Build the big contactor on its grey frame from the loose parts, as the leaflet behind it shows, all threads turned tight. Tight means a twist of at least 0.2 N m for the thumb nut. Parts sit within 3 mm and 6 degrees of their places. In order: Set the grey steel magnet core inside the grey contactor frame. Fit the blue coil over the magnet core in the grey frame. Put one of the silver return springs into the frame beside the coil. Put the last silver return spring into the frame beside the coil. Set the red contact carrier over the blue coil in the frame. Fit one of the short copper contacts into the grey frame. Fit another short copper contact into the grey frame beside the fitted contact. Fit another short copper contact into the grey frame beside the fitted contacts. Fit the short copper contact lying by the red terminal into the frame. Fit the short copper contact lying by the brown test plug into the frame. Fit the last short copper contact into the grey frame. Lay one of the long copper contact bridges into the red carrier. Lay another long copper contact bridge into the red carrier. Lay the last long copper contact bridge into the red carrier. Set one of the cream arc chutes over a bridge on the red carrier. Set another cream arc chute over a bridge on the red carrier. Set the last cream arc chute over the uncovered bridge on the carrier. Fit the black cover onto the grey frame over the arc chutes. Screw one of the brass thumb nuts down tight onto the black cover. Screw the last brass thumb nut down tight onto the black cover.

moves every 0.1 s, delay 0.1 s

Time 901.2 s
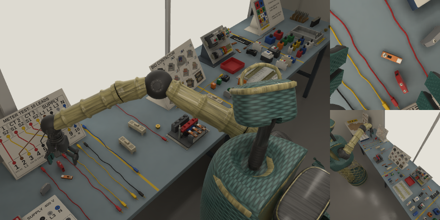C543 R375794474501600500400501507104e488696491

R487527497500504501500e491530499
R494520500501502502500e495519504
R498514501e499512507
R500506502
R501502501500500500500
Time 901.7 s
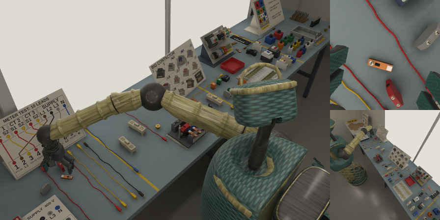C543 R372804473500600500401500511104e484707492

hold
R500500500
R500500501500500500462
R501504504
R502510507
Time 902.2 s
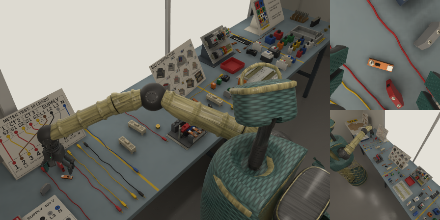C543 R372804474500600500401500512092e485707492

R504518510
R504523512
R503527509
R502528504500501500500
R501525500e496517502
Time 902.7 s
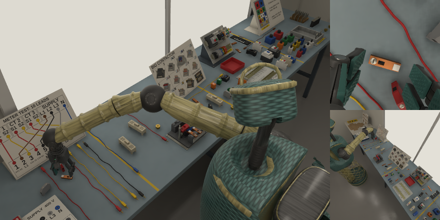C543 R373817478500600500401500512066e484713495

R500522500
R500516500
R500511500
R500505500
hold
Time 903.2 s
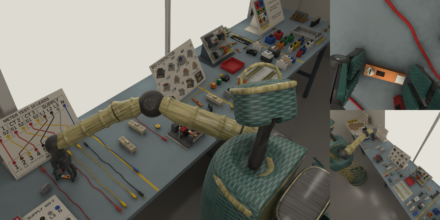C543 R373825478500600500401500512066e483719495

hold
R500499499500500500485
hold
hold
hold
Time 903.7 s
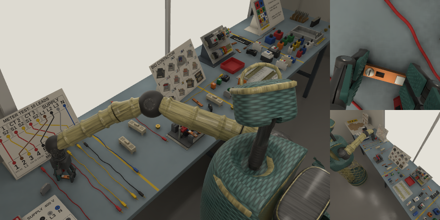C543 R373825478500600500401500512057e483719495

hold
R500500500500500500493
R500500500500500500504
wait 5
R500491500
R500481500
R500469500
R501462500e506478503
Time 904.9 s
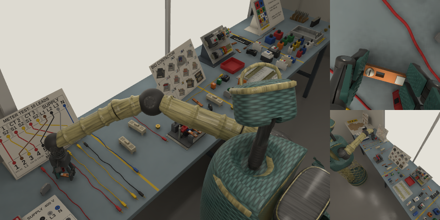C543 R373818478500600500401500512057e484714494

R501463500500499500500e506480504
R501469500500496500500
R501473500500491500500
R502474500500485499500
R503475500500477499500
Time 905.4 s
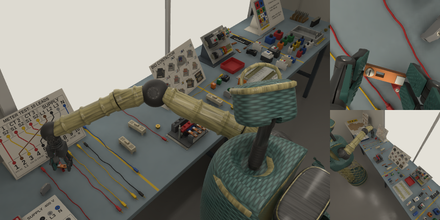C543 R374801478500600500400500499057e487704496

R503475501500470500500e507491510
R504475501500466500500e508492513
R505475502500465499500e509493512
R506475501500465499500
R506475501500464500500
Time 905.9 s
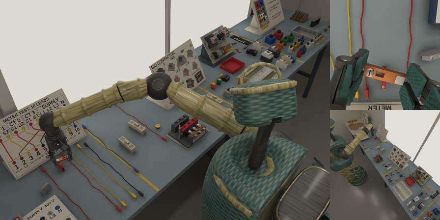C543 R376787479500600501420501440057e491699502

R507476500500464500500
R507476501500464499500e509495512
R507475501500464499500
R506476501500464499500
R506475501500465500500
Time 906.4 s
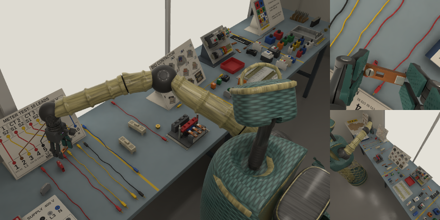C543 R380774479500600500476501403057e496694507

R507476501500466500500e508495511
R507476501500469500500
R507477502500475499500
R506479500500483499500
R505483500500490500500
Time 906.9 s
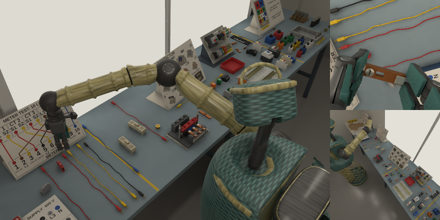C543 R384761480500600500527500404057e500690511

R502490500500495500500
hold
hold
hold
hold
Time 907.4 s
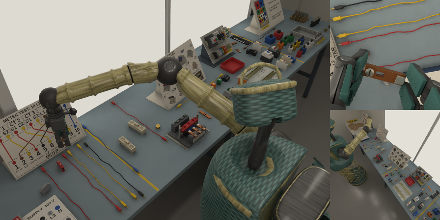C543 R384759480500600500531500405057e500689511

R501500501
R501500501
hold
hold
R507501503
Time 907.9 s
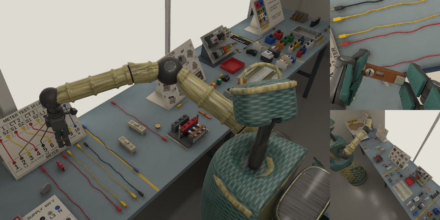C543 R384759480500600500531500405057e500689511

R515503509500499500500e513498518
R526505516499498500500
R535507522499497500500
R543508527500496500500e536491539
R549509529500495500500e541492542
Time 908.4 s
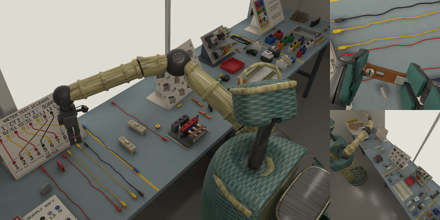C543 R399762490499600501535501406057e514685527

R552510532500493499500e545493541
R554511533500492499500e546496539
R553511532499492499500e547499537
R553511532499492499500e548500535
R553511533500491499500e549501532
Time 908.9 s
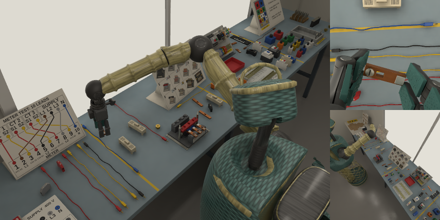C543 R428768508499600500548500412057e539683548

R553511533500491499500e550503530
R554511533500491499500e551506528
R554511533500491499500e553507526
R553511533500491499500e553509523
R553510533500492499500e554510521
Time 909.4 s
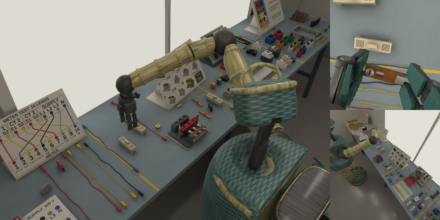C543 R457775526499600500562500422057e568686563

R553511533500492499500e555511518
R553511533500493499500e556512515
R553511533501495499500e557514513
R553511532501496499500e557515510
R553511532500496499500e558516507
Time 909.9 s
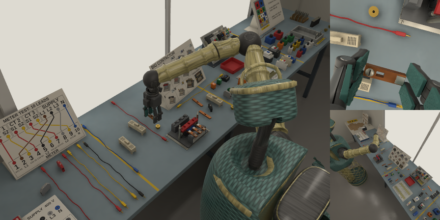C543 R485781544499600500571501430057e600693572

R552512532e558519505
R548514530500499499500e552518502
R543519527e544518500
R531525520e531519501
R520529513
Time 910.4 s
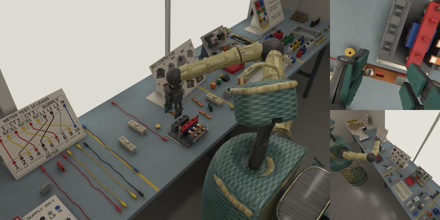C543 R509790559499600499573500431057e626704573

R510529506
R503525502
R500518500
R499512499
R499505499
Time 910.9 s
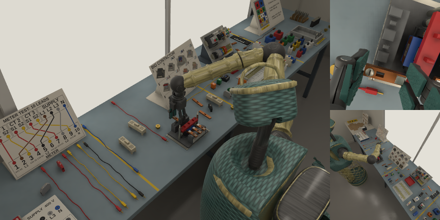C543 R512803561500600500573500431057e626708574

hold
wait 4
R499499499
hold
hold
hold
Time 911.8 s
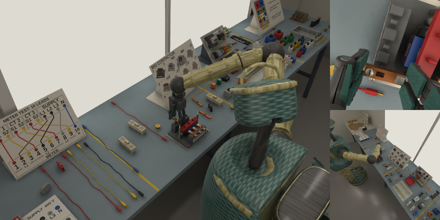C543 R512803561500600500573500431057e626708574

R499504500
R499509499e498506502
R499510499
R500508499
R500507500
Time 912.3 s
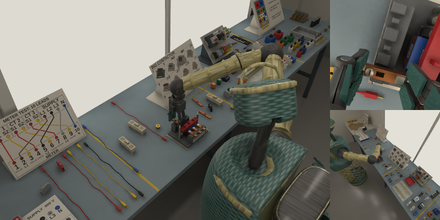C543 R511807561500600500573500431057e625710575

R500507500
hold
R500501499
R500500499
hold
R500500500500500500510
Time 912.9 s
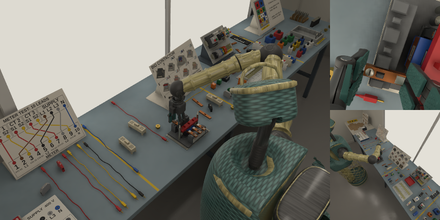C543 R511809561500600500573500431057e624710575

R500500500500500500507
hold
hold
R499498499
R499491499
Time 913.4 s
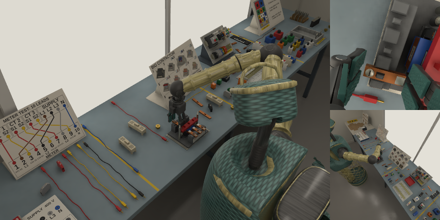C543 R511809561500600500573500431064e624710575

R500482499
R500470499e508493497
R499461499
R497459497
R493461492
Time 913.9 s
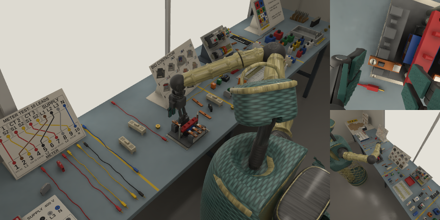C543 R511795561500600500573500431064e628705573

R482467481e485484498
R472474470e470482499
R463483461e457479499
R458490455e448479498
R457495452e444482496
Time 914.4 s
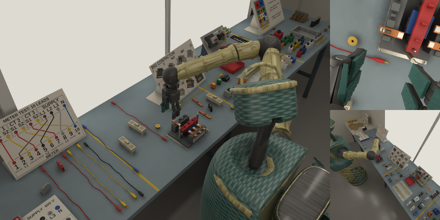C543 R498780546500600500573500431064e610694572

R457499452e443485494
R459500455500500501500e445488492
R462500459e449490490
R467500463e456492490
R471500468e462494490
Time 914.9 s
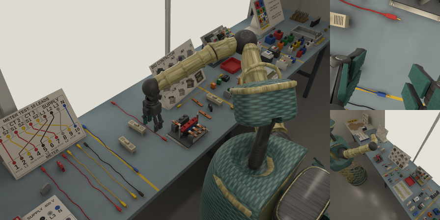C543 R477780522500600501573500431064e581687567

R477500475e469496491
R482500480e476498493
R487500485
R491500491
R496500495
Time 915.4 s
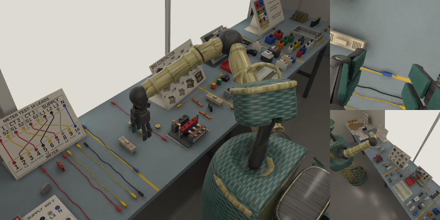C543 R466780510500600500573500431064e568685563

hold
hold
hold
hold
hold
hold
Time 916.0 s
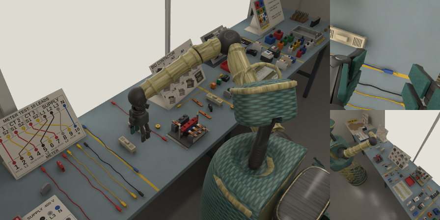C543 R466780509500600500573500431064e568685563

R500500501
hold
R500500500
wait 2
B500500498
B500500494
B500500487
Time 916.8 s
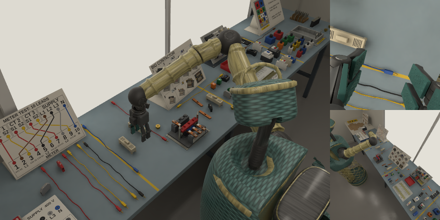C543 R466780510500600500572500431064e569685563

B500500479
B500500472
R501500500 B500500466
R501500500 B500500460
B500500453
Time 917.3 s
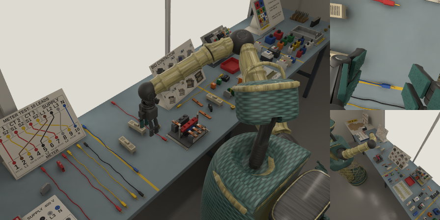C543 R480780522500600500564500423064e588685563

R501499500 B500500448
B500500442
B500500437
R500500500 B500500433
B500500429
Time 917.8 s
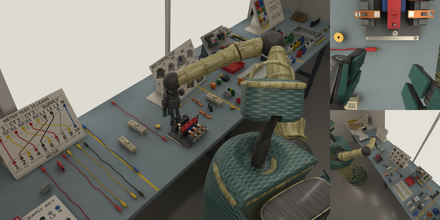C543 R511780541500600500545500411064e625685557

B500500425
B500500422
B500500420
B500500418
B500500417
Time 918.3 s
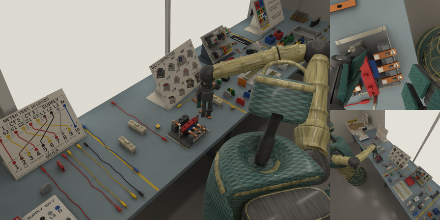C543 R556780555500600500517500401064e670685536

B500500416
R500499499 B500500416
B500500417
B500500418
B500500420
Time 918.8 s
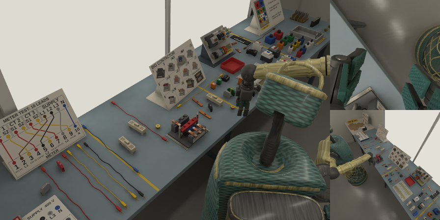C543 R606780554500600500485500401064e708685500

B500500422
B500500425
B500500429
B500500433
B500500437
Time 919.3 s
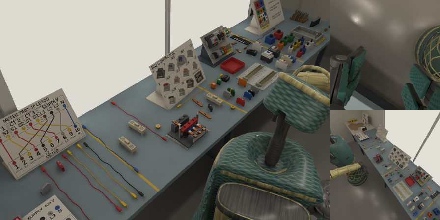C543 R648780540500600500458500409064e732685460

B500500442
B500500448
R499500501 B500500453
B500500459
B500500466
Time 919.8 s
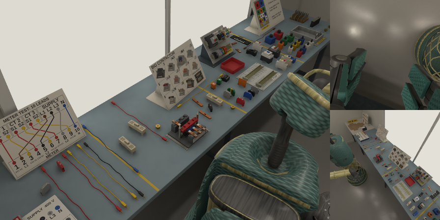C543 R674780524500600500442500419064e741685430

B500500473
R499500501 B500500479
B500500486
R498500501
B502500499
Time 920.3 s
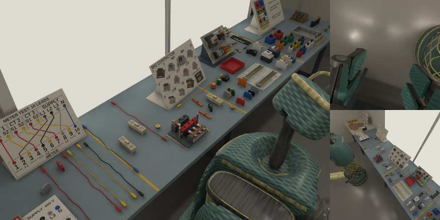C543 R682780517500600500436500423064e742685419

B506500500
B512500500
B518500501
B524500501
B530500500
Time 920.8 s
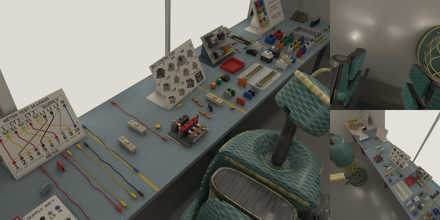C543 R687780523500600500436500423064e747685425

B536500500
B541500500
B545500500
B549500500
B554500501
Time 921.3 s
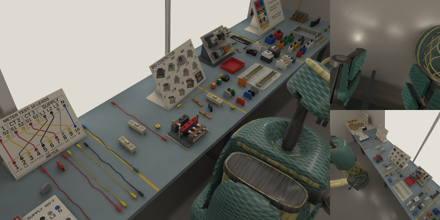C543 R701780541500600500436500423064e762685443

B558500501
B561500500
B563500500
B566500500
B568500500
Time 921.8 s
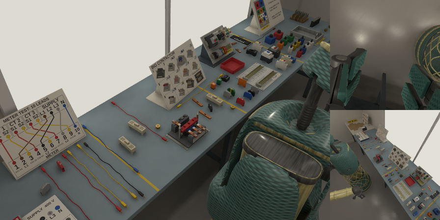C543 R723780567500600500436500423064e783685469

B569500500
B570500501
B571500501
B571500500
B570500500
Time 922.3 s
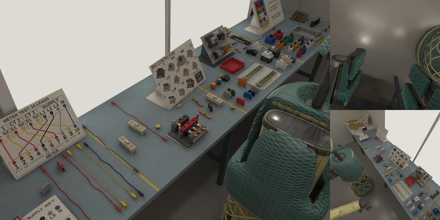C543 R747780597500600500437500423064e807685499

B568500501
B566500501
B565500500
B562500500
B559500500
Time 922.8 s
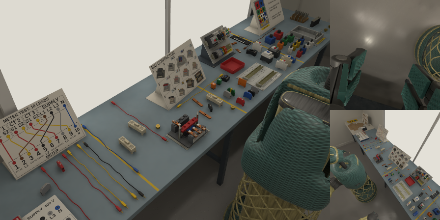C543 R770780625500600500437500423064e830685527

B555500500
B551500500
B547500501
B543500501
B538500500
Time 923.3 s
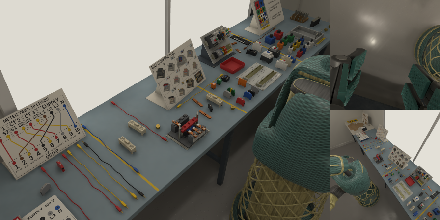C543 R787780646500600500437500423064e847685548

B532500500
B526500500
B521500500
B515500500
B509500500
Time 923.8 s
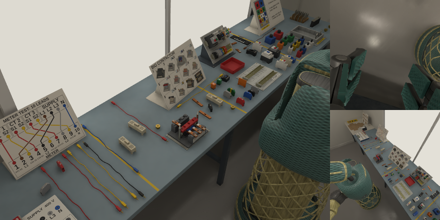C543 R795780657500600500437500423064e856685559

hold
B500500504
B500500511
B500500518
B500500525
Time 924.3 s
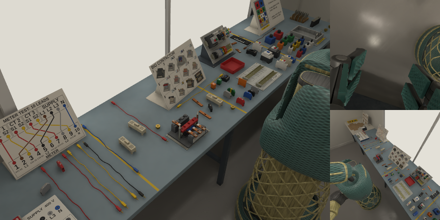C543 R792780661500600500439500421064e856685564

R499500501 B500500532
B499500539
B499500545
B500500551
R499500500 B500500556
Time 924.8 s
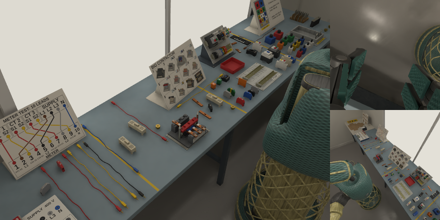C543 R772780674500600500452500412064e849685589

R499500501 B500500562
B500500567
B500500571
R499500500 B500500574
B500500577
